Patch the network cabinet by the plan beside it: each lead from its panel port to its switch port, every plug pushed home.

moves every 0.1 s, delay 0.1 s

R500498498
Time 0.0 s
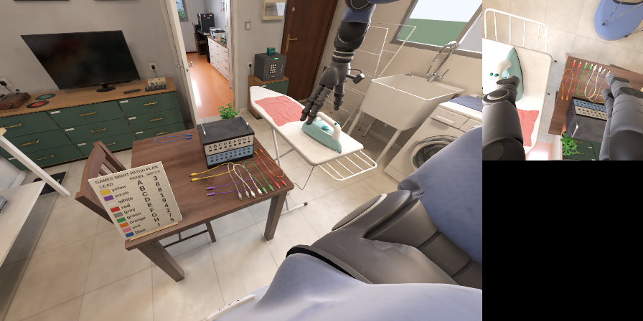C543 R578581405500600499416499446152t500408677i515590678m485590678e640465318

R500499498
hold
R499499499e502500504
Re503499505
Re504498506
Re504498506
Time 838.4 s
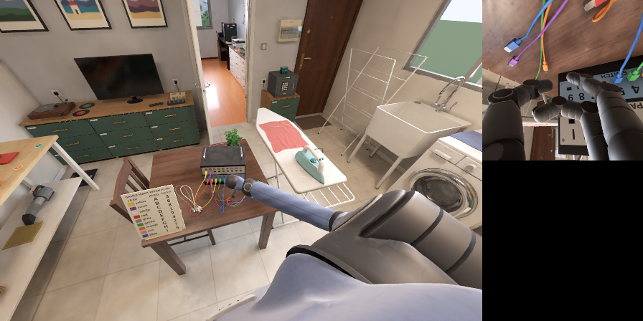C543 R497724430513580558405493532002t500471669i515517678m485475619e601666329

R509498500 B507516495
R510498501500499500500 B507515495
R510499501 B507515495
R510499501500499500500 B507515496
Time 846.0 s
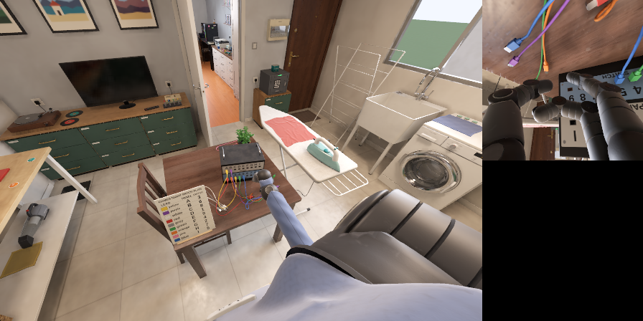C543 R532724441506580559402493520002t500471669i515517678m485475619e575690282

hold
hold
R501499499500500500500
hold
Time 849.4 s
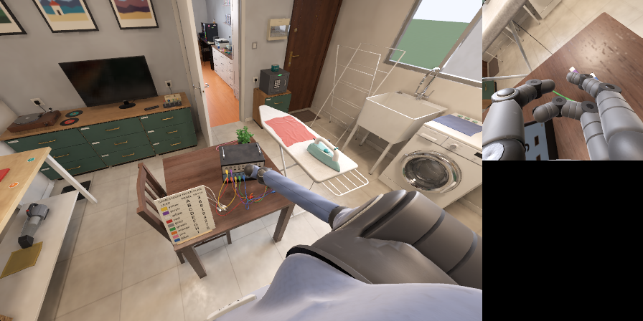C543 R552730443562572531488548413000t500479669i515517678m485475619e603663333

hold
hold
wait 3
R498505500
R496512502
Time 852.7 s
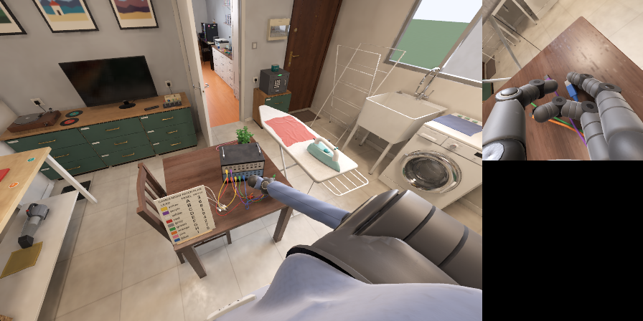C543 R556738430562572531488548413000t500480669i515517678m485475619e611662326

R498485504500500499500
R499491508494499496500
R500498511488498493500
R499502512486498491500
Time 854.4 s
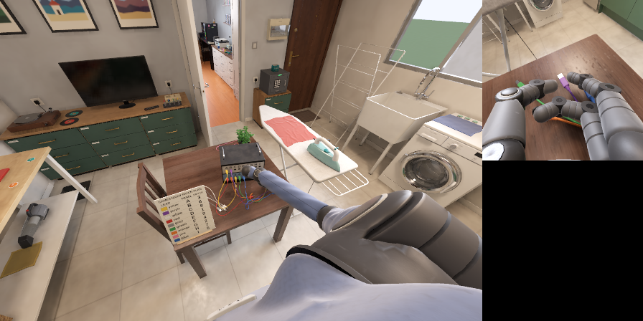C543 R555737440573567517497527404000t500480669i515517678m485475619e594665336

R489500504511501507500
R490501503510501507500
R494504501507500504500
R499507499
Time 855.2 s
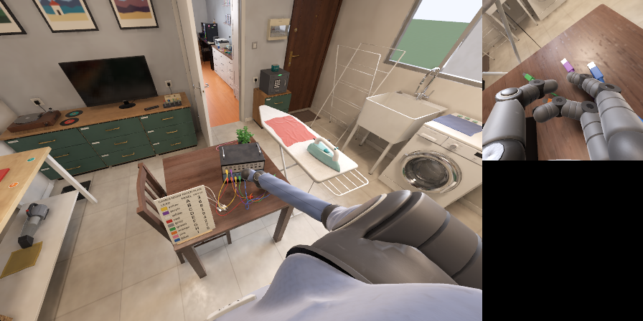C543 R550741442566570526492541409000t500480669i515517678m485475619e596664336

R499500499
hold
hold
hold
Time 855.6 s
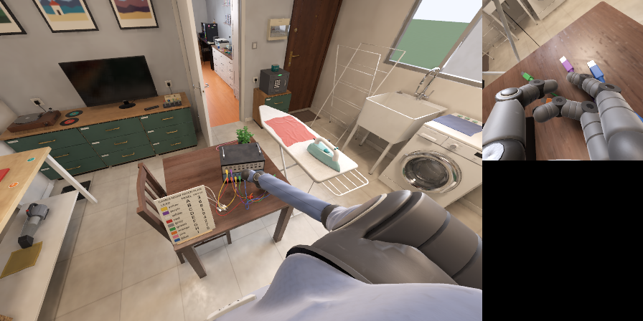C543 R550742442566570526492541409000t500480669i515516678m485475619e596664336

R500499499
R500500498
hold
R500499499
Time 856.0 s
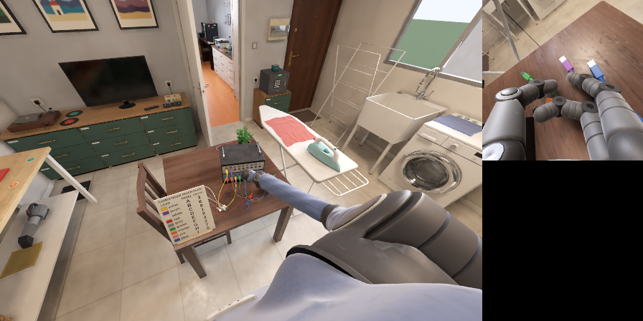C543 R550742442566570526492541409000t500480669i515516678m485475619e596664336

hold
hold
R500500499i500501500
hold
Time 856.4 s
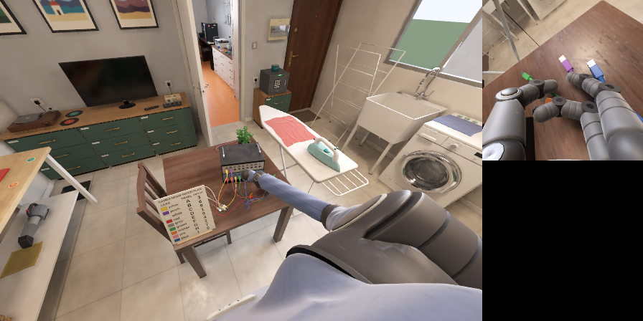C543 R550743442566570526492541409000t500480669i515516678m485475619e596664336

R500500499
Ri500502501
Ri500503501
Ri500504502
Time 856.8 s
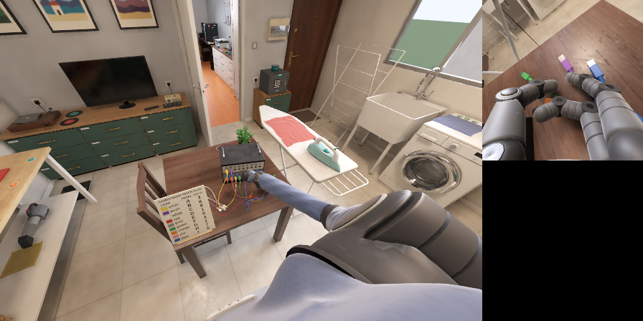C543 R550743442566570526492541409000t500480669i515515678m485475619e596664336

Ri500505502
R500500499i500506502
R500502499i500506502
Ri500507503
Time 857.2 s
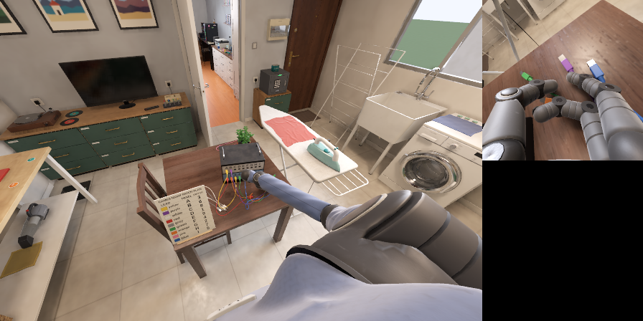C543 R550743443566570526492541409000t500480669i515516678m485475619e596664337

Ri500508503
Ri500510504
Ri500511504
Ri500512504
Ri500513504
R500499498
R501497498i500514504
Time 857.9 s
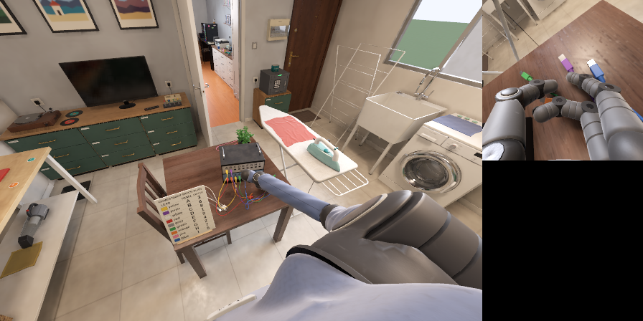C543 R550743443566570526492541409000t500480669i515516678m485475619e596664337

R502497496i500514503
R502498494i500512502
R502499492i500508501
R503500491i500504501
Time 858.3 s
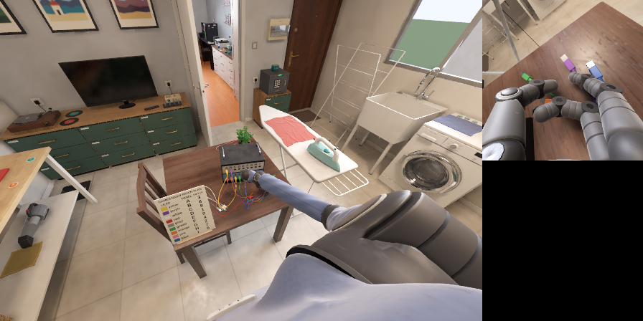C543 R551742441566570526492541409000t500480669i515521679m485475619e597664335

R503501491i500499500
R503501490i500495500
R504501487i500494499
R504500485i500495500
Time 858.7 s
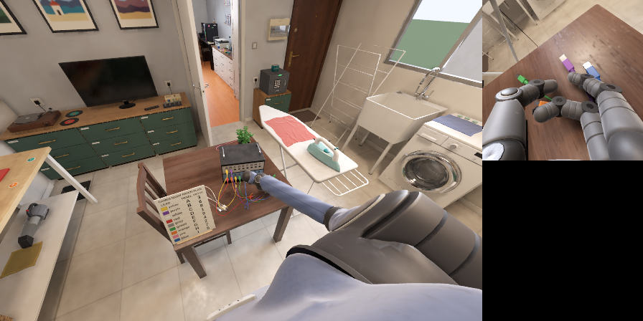C543 R552743438566570526492541409000t500480669i515515678m485475619e600665333

R504499484i500499500
R504498485i500504501
R504498485i500505501
R504498485
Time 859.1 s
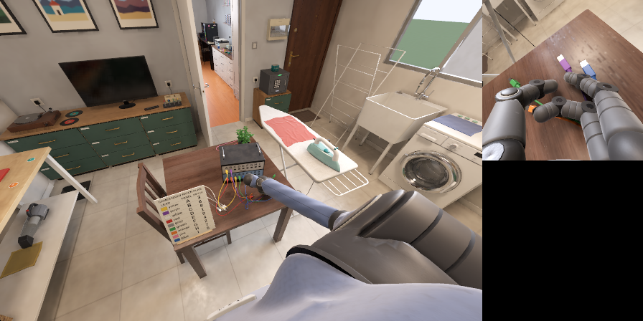C543 R554743432566571526492541409000t500480669i515513677m485475619e604665329

R504499485
R504499486
hold
R501499497i500505501
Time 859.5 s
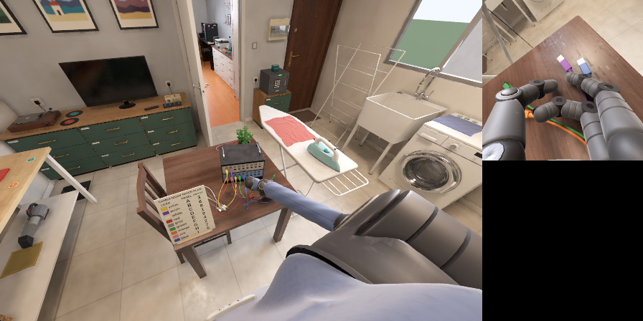C543 R555743426566570526492541409000t500480669i515514678m485475619e607665326

hold
Ri500505501
R499498499i500507502
R499492500i500508503
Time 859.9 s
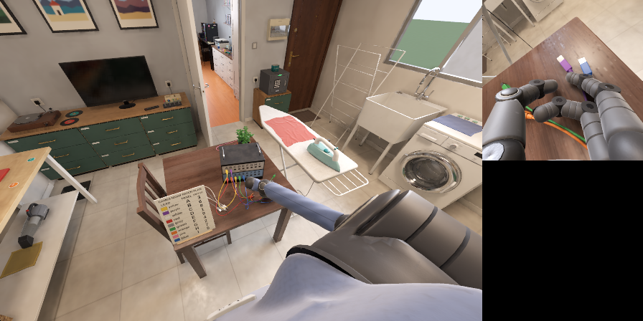C543 R555743426566570526492541409000t500480669i515515677m485475619e606665326

R499486502i500509503
R499482503i500502501
R498483504i500496499
R499488508496500498500
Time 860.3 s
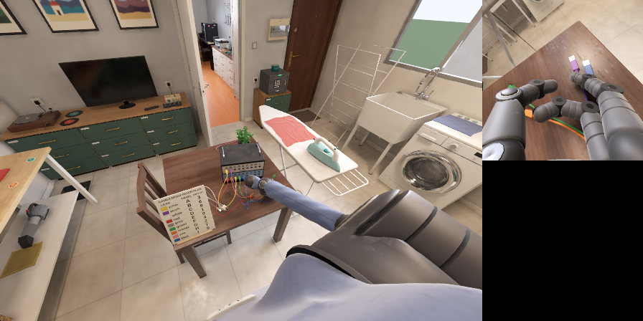C543 R555738428566571526492541409000t500480669i515522680m485475619e606665326

R501494514492499495500i500496499
R502498517489499493500i500497499
R502499517489499493500
R502498516490499494500
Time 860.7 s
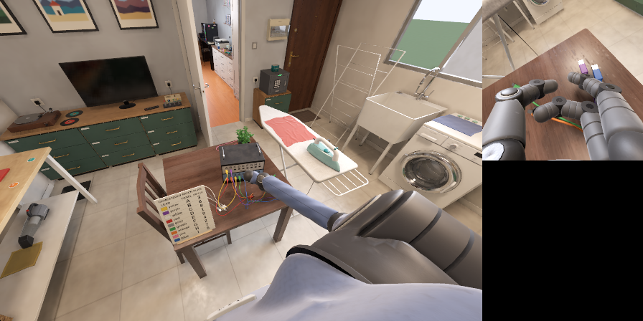C543 R556736434571568518496530405000t500480669i515517679m485475619e597667331

R502498514491498494500
R502498509494499496500
R501498504497499498500
hold
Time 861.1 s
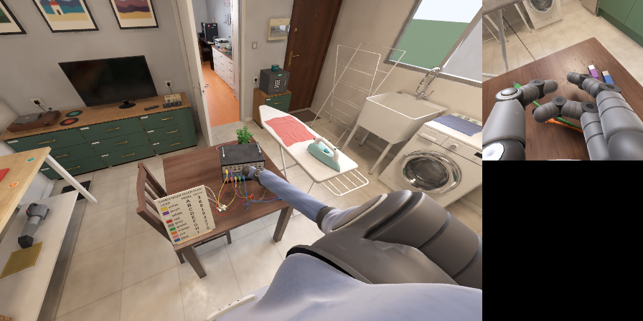C543 R557736439575565512499519402000t500480669i515517678m485475619e591667336

hold
hold
R504498493498501506500
R509498487495502511500
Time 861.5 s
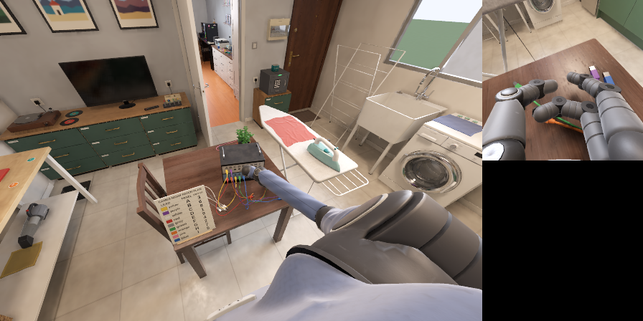C543 R557736438573567511499517402000t500480669i515517678m485475619e591668333

R513498483493502513500
R513497483494501513500e495519467
R513498484494501513500e490518468
R513499484494501513500e483519470
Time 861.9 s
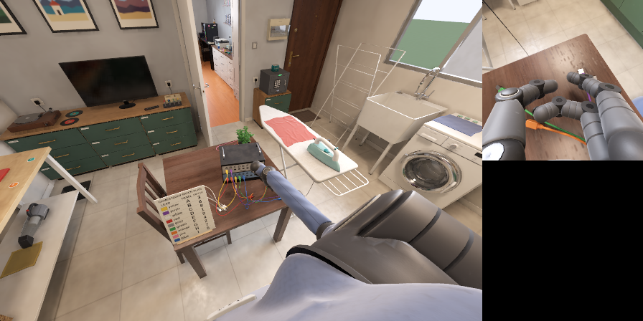C543 R562736432558581502494507400000t500480669i515517678m485475619e589677318

R512499484493501513500e476519472
R512499484493501512500
R512498484494502512500
R511498485494502511500
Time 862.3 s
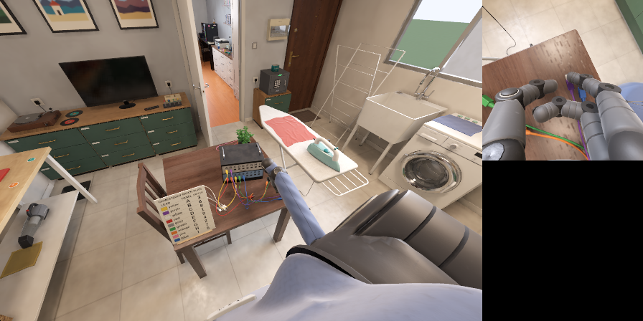C543 R567736426541591492492495400000t500480669i515517678m485475619e577685306

R507499490496501507500
R502499495
hold
R500498499
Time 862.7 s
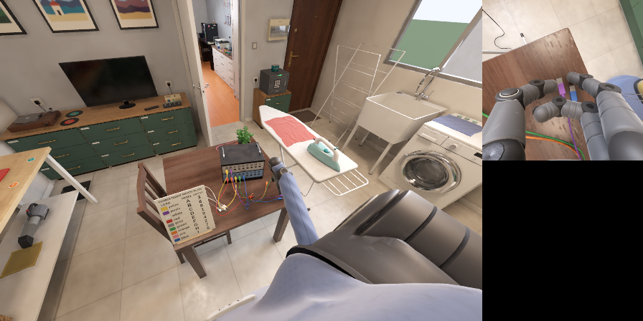C543 R569736423534593489491491401000t500480669i515517678m485475619e572687304

hold
hold
hold
R499503499
R500508500
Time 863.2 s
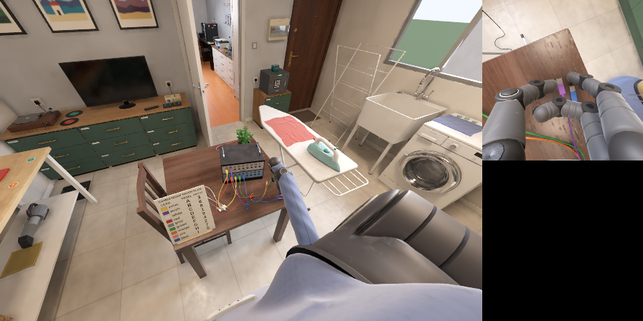C543 R569736423535593489491491401000t500480669i515517678m485475619e572687304

R500511500
R500511500
R500510499
R500509499
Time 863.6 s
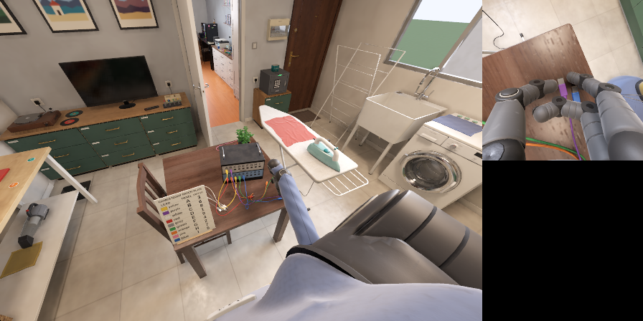C543 R569742424535593488491491401000t500480669i515517678m485475619e573686304

R499505499
R499504499t500500498
R497504505t500499497
R495504512t500497498
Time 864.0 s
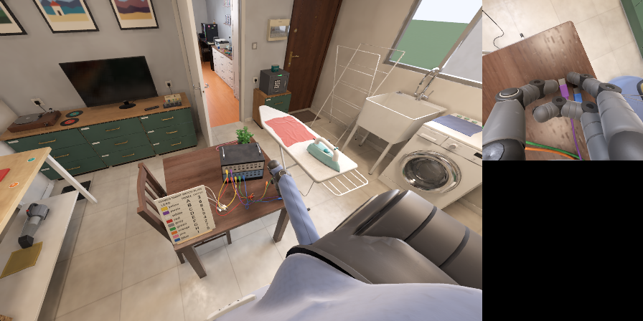C543 R570743425535593488491491401000t500481667i515517678m485475619e573686306

R494503516t500499500i500497501
R494503516t500500502i500493501
R494504515i500489499
R494504515t500501502i500487498
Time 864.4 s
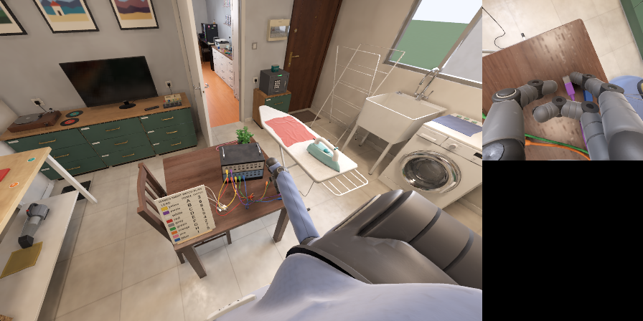C543 R568743431536592487491490401000t500480667i515523680m485475619e571684314

R494505516t500500501i500484495
R494505516t500500501
R494504516i500487497
R495502514t500499499i500491498
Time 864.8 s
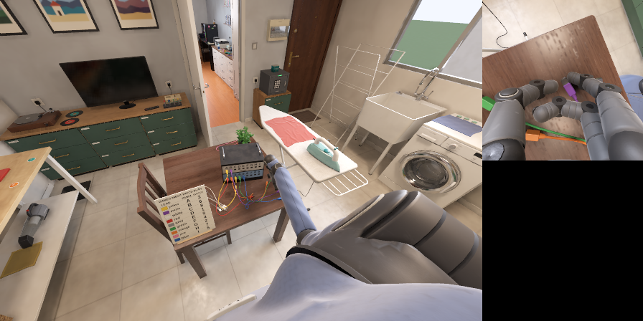C543 R565743438536592487491490401000t500483667i515513677m485475619e569681321

R496496507t500497498
R498489501t500495498
R500483497t500498500
R500481496501500500500t500500502
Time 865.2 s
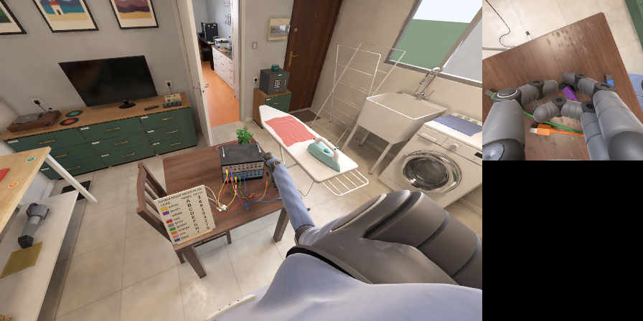C543 R564741440535593488491491401000t500479665i515506675m485475619e568681320

R497487496503500495500
R493494497505499489500t500501502
R492498497506499486500
R493498498507500486500t500500501
